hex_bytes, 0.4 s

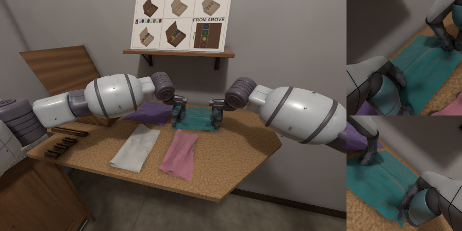R 217 407 574, 1 100 1, -1 -1 100, 0, tips 21 48 154, 31 65 156, 5 61 155. L 22 403 610, -2 100 1, -44 0 -90, 55, tips 21 -21 153, 30 -95 155, 6 -96 155. Base. Head 10 32. Camera 1328, 0 52 85, 100 0 0

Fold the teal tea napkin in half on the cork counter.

7FE808793800800800FFF80182C7F27F97E97FD80080080080080080080080080089B800800800800800800800800800800800800800800
